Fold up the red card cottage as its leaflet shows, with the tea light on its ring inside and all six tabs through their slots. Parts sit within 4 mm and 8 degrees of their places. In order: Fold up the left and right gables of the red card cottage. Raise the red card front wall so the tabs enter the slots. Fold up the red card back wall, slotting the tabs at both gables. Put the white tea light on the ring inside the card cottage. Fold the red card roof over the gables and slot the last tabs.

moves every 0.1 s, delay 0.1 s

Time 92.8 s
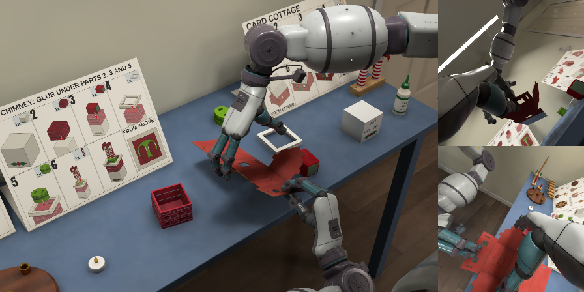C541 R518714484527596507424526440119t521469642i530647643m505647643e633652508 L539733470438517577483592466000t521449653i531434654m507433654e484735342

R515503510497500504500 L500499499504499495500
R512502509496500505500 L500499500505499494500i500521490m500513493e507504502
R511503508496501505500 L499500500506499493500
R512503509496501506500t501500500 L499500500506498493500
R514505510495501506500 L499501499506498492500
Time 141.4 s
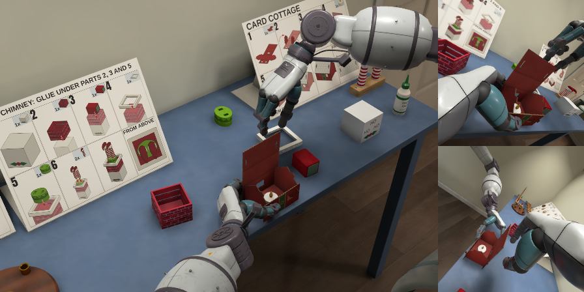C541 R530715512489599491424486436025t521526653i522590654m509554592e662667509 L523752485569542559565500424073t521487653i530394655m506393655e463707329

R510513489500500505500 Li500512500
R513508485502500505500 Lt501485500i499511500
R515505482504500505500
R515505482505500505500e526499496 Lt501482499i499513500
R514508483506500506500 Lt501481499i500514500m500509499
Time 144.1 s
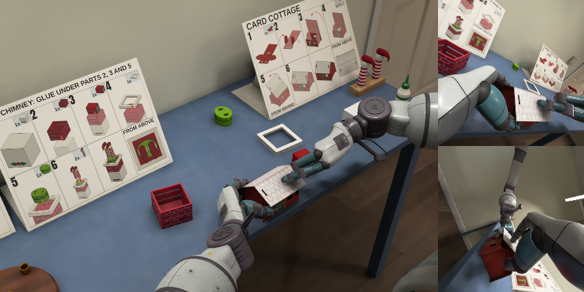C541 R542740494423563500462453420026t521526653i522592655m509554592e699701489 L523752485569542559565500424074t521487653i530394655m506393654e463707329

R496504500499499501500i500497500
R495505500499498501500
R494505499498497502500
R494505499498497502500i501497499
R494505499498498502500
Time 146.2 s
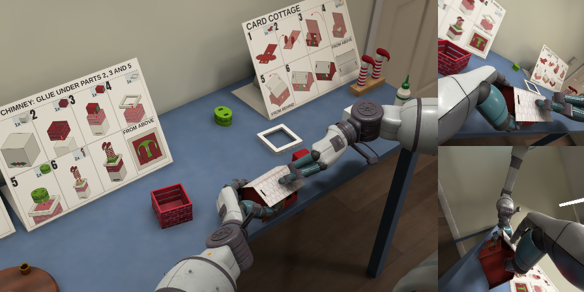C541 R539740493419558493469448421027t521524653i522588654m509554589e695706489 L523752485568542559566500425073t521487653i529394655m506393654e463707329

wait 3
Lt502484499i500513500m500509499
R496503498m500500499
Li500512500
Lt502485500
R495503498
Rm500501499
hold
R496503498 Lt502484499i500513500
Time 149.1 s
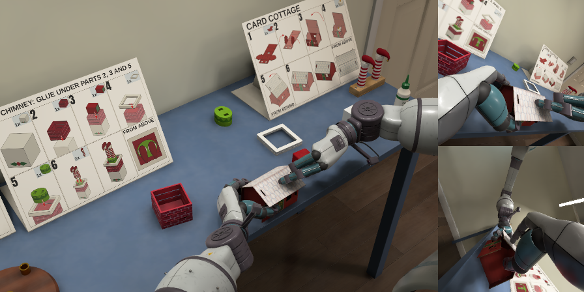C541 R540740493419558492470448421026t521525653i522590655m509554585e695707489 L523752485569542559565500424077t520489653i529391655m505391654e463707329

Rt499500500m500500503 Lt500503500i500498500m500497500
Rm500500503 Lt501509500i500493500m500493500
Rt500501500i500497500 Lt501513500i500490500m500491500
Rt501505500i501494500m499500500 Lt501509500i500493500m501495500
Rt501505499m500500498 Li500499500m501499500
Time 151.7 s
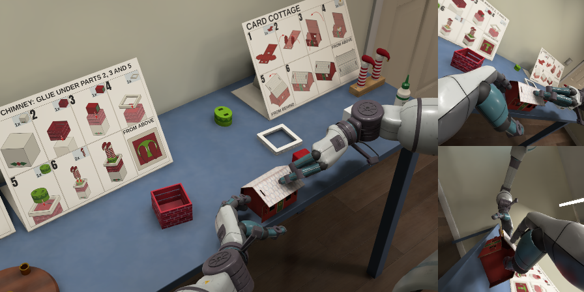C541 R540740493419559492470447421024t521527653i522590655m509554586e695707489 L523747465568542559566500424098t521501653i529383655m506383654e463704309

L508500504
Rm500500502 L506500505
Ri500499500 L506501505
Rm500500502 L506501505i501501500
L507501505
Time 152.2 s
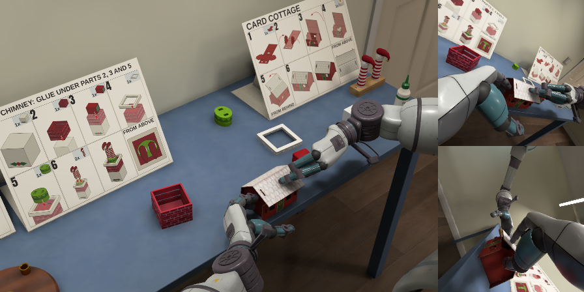C541 R540740493419559492469448421025t521526654i522590655m509554589e695706488 L527747466568542560566500425099t521501653i529382654m506383654e463706311

L507501505
R498502499 L506501504i501504501
L505501503i502505501
hold
Li502506501
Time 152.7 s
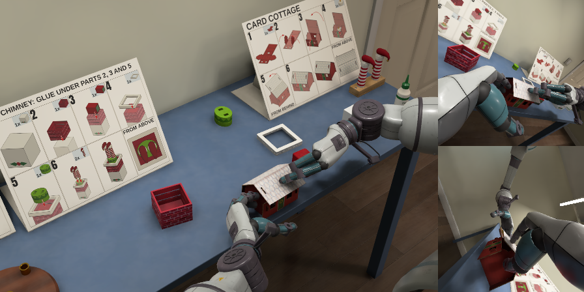C541 R540740494420559493469448420028t520523654i522590655m509554591e696706489 L528747467567542561567500426099t521501653i529380654m506383654e464707312

Li502507501
Li502507501
R497502498500500499500 Li502507501
R496502498501501498500 Li502507501
R496502498501502498500 Li502508501
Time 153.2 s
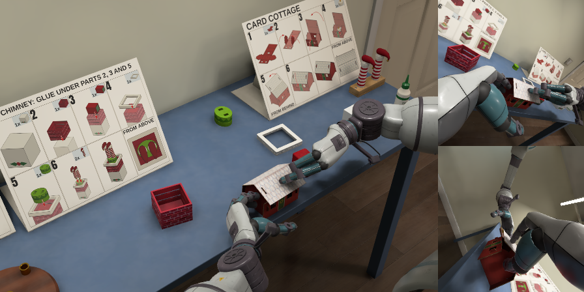C541 R540740494420560494467449420028t519523654i522590655m509554591e696706489 L528747468567542561567500426099t521501653i529381654m506383654e464708312

R496503498502503498500
R496503498502503498500
R496504498501502498500 Li503509502
R496504499501501498500
hold
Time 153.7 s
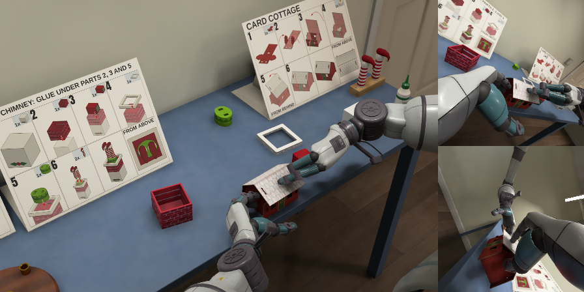C541 R540741493422563500462453420029t519523654i522591655m509554591e697703489 L528747467567542561567500426099t521501653i530382654m506383654e464708313

R497503499 Li502509501
Li502509501
Lt500501500i502507501m500499500
R497503498500500499500 L504500501t500504501i502503502m500495500
R497502498500501498500 L503500500t500508500i502502502m500492500
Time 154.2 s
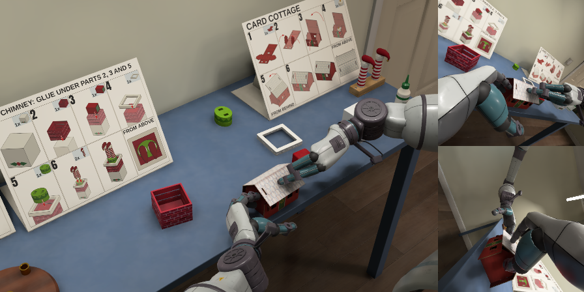C541 R540741494423564501461454420029t519523654i522591655m509554591e697702490 L528747467567542561567500426099t521502653i530383655m506382655e464707312

R497501498501502497500e500491505 L500500499t500509499i502494501m500490500
R498500497503503496500 L496500497t500508499i502492499m500491500
R499500497503504496500 L492500496i502491498
R500498498503504497500 L486500495i499493498
R501498499503503497500 L481501497
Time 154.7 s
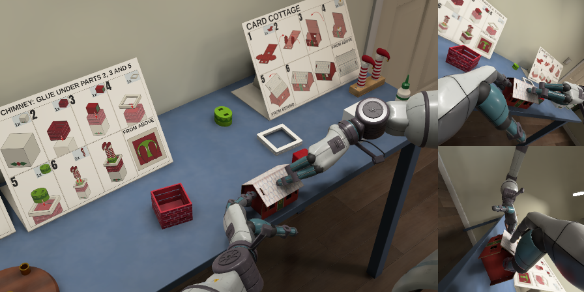C541 R540741493427568507454460421028t520524654i522591655m509554591e698698492 L526747466569542559566500425119t521513652i532374655m506370655e463706311

R500498500502503497500 L477501502502501498500i498498499
R500500500501502498500t500502499i500497499 L476503511503502496500
R500500500501501499500t500501499i500498499 L477506519504503495500
Rt500502500i500497500 L483505524505502495500
L490506525504501495500
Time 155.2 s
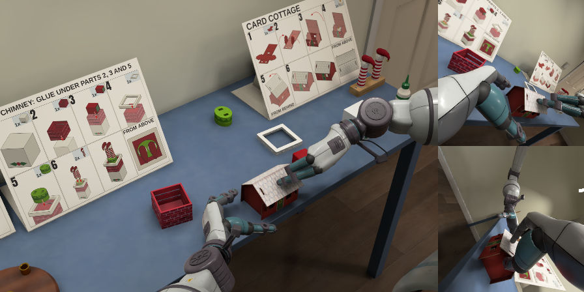C541 R540740493430570512450464421025t521526653i522590655m509554591e699694493 L514748471573535559563500422119t521514652i530375655m506370655e463705311

Rt501504500i501495500m500500499 L499506523
Rt501503499m500500498 L508507521
L515508518
Rt500502500 L519508515
Rt500501500i500498499 L517507512
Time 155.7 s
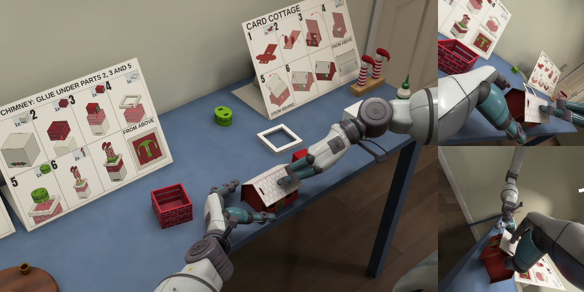C541 R540740493430570512450464421023t521528653i522589655m509554589e699694493 L517752482574531559562500422119t521514652i530375655m506370655e466713321

Rm500500501 L513506510500500500500e505508511
L509503507e503504509
Ri500499500 L505502504e502503505
Rm500500501 L503502501i500494498e501502502
Li500494498e501501501
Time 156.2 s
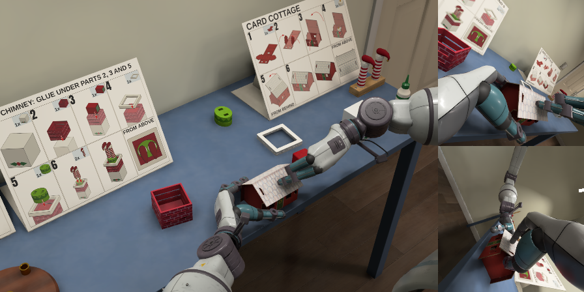C541 R540740493430570512450464421022t521528653i522588654m509554590e699694493 L523754486575531559562500422119t521514652i530374655m506370655e469717327

Li500494498
Li500497499
Li500499500
hold
Rm500500501 Li500501500
hold
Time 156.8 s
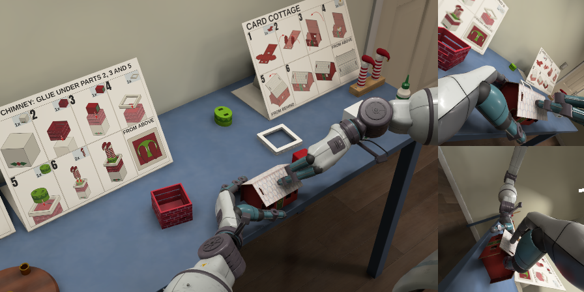C541 R540740493430570512450464421022t521528653i522588655m509554590e699694493 L523754486575531559562500422119t521514652i530370653m506370655e469717327

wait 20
Lt500495501i500503501m500501500
Lt500490502i500509502m500504500
Lt500488501i500512501m500508500
Lt500488501i500512501m500510500
Lt500489500i500511500m500511500
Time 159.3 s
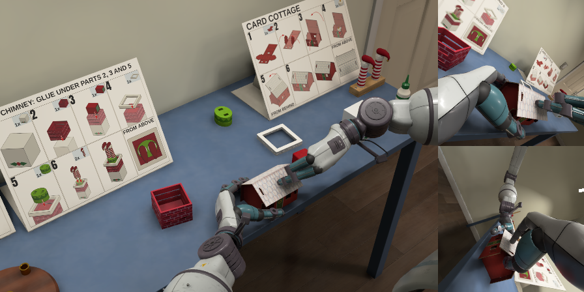C541 R540740493430570512450464421022t521528653i522588655m509554591e699694493 L523754486575531559562500422108t521505653i530379655m506374655e469717327

Lt500489500i500510500m500511500
Lt500490500i500498500m500511500
Lt500495500m500511500
Lt500501500i500502500m500499500
Lt500498500i500508500m500498500
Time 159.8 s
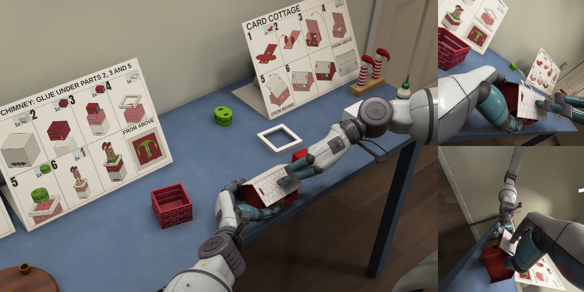C541 R540740493430570512450464421022t521528653i522588655m509554591e699694493 L523754486575531559562500422083t522491653i530385655m506390655e469717327

Lt500494500i500509500m500500499
Lt500490500
Lt500490500i499506500m500503500
Li499507500
Lm500503500
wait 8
R499501500
R499503501
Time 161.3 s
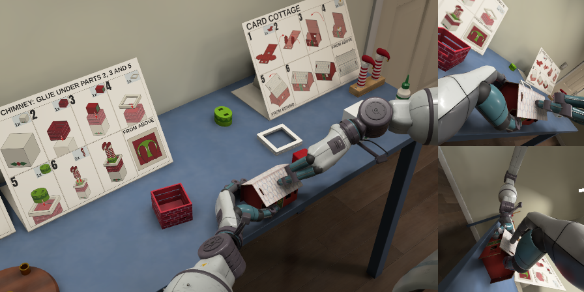C541 R540740493430570512450464421022t521528653i522588655m509554591e699694493 L523754486574531559562500422078t521488653i530390654m506390654e469717327

R499505501
R499506501
R498508502t500498500i500501500
R497509502
R497509502m500501502
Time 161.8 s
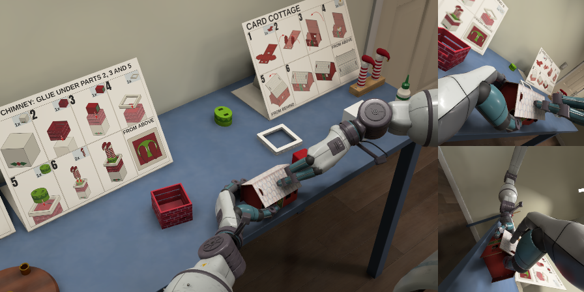C541 R540741493429570512451463421023t521528653i522590655m509554591e699695492 L523754486574531559562500422078t521488653i530390654m506390654e469717327

R498509502t500498500
hold
hold
Ri501495500
R499501501500500500500i501494500 L499501501
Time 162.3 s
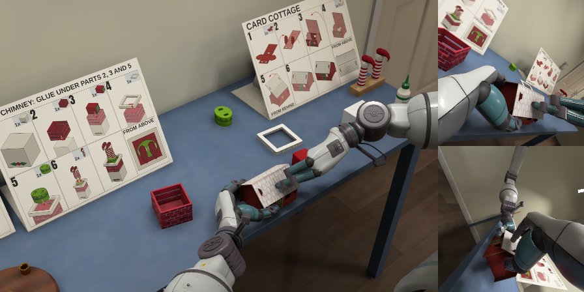C541 R540743493429569511451463421028t521526653i521594655m509555593e699697492 L523754486574531559562500422078t521488653i530390654m506390654e469717327

Ri501493500
R499501501
Ri501494499
hold
Ri501494499
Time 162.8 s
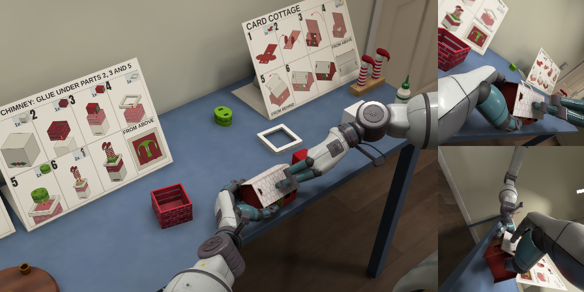C541 R540743493428569511452462421027t521526653i522591655m509555593e699697492 L523754486574531559562500422078t521488653i530390654m506390654e469717327

R499505503501501498500
R498508505502502497500 L500501501
hold
R498506504i501492499
R498502503
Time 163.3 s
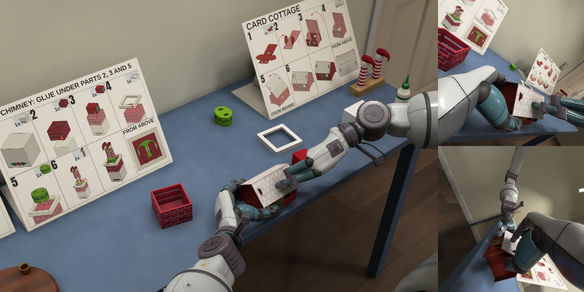C541 R540743493429570512451463421028t521525653i522593655m509555593e698696492 L523754486574531559562500422078t521488653i530390654m506390654e469717327

R499498501i501491499
R500496501i501491499
R501496501i501492500
R501497500
Ri500498500
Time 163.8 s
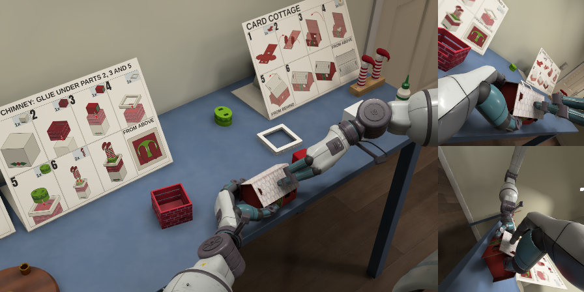C541 R540741493430571513450464421024t521525653i523585654m509555593e699695493 L523754487574531559562500422078t522488653i530390654m506390654e469718327

Ri500501500
Ri499505500
Ri499506500 Lt500494500i500506501
R501499500 Lt500498500i500502500m500501500
R503497499 Lt500501500i499500500m500499500
R506493499i500501500 Li500499500
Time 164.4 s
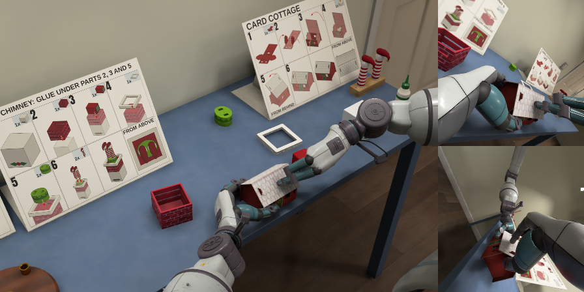C541 R540741493430571513449465421026t521525653i522589654m509555593e699694493 L523754487574531559562500422078t522488653i530390654m506390654e469717327

R510491499 Lt500501500m500499500
R516488500 Li500499500m500499500
R520486501e519485496 Lt500502500i500498500m500497500
R523481499 Lt500508500i499494500m500494500
R524476495 Lt500514500i499490500m500491500
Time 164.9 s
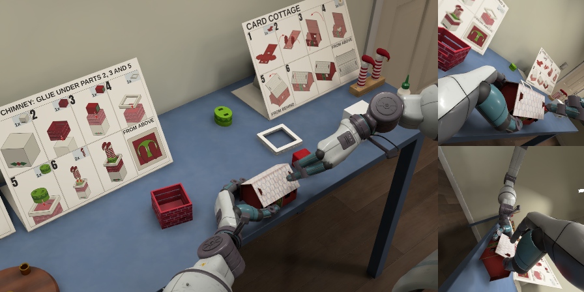C541 R547735493430571513449465421026t521525653i522590654m509555593e706689491 L523754487575531559562500422083t522491653i530387654m506388654e469717327

R524472491 L499500499t500515500i499490500m500489500
R524469488 L497498497t500512500i500495501m500489500
R524469488 L492495493i500496500m500493500
R523472489 L486492488i500499500m500498500
R517479492e517481493 L482490483m500501500
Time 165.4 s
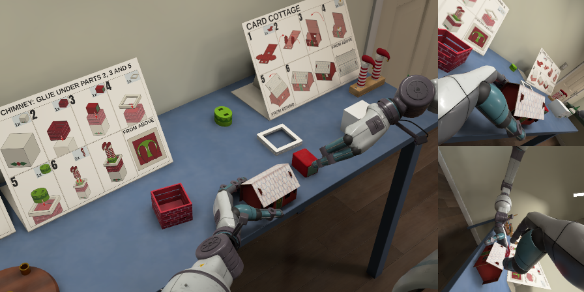C541 R560720488431571513449465421026t521525653i522590654m509555593e720678487 L521753485575531559562500422115t521509653i530375655m506373654e468716325

R510486494 L482487480m500502500
R505493497 L487482479
L495476477
L503471475
L508467474
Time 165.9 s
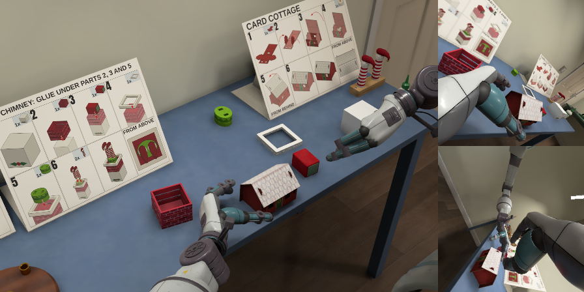C541 R566713485430571513449465421026t521525653i522590654m509555593e725672484 L514744474574531559562500422115t522510653i530374655m506374654e463707314

L510467474
L510469476
L507476482e494479486
L505484489
L502493495
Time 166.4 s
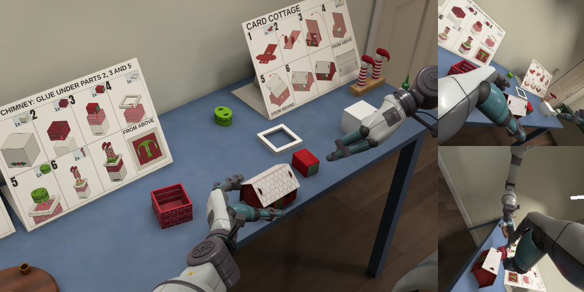C541 R566713485430571513450465421026t521525653i522590654m509555593e725672484 L518728462574531560563500422115t522510653i530374655m506374654e460695303

hold
hold
hold
hold
hold
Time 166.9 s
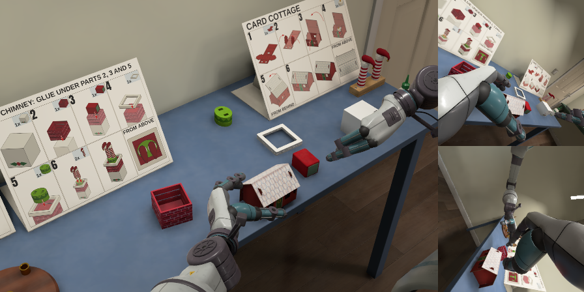C541 R566713485430571513449465421026t521525653i522590654m509555593e725672484 L519726460574531559562500422115t522510653i530374655m506374654e459693302

hold
hold
hold
hold
hold
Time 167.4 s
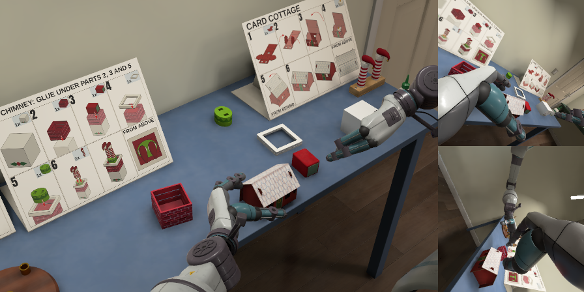C541 R566713485430571513449465421026t521525653i522590654m509555593e725672484 L519726460574531559562500422115t522510653i530374655m506374654e459693302

done
